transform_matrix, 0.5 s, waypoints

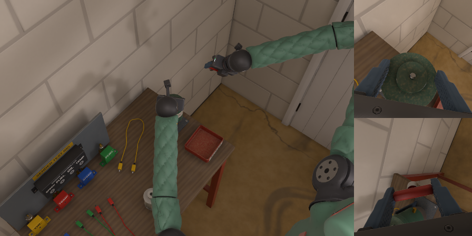R 576 -739 285, 53 -31 -79, -85 -21 -48, 55. L 706 -579 215, 9 -69 -72, -99 -13 0, 71. Camera 425 311 1584, 15 -50 -85, -95 -30 1
right matrix: 0.018 -0.849 0.529 0.576 -0.926 -0.214 -0.311 -0.739 0.377 -0.484 -0.790 0.285; gripper: 0.055
left matrix: 0.096 -0.991 0.095 0.706 -0.713 -0.135 -0.689 -0.579 0.695 -0.001 -0.719 0.215; gripper: 0.071

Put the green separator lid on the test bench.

right matrix: 0.019 -0.848 0.529 0.576 -0.926 -0.214 -0.310 -0.738 0.377 -0.484 -0.790 0.286; gripper: 0.045
left matrix: 0.096 -0.991 0.095 0.706 -0.713 -0.134 -0.688 -0.579 0.694 -0.002 -0.720 0.204; gripper: 0.020
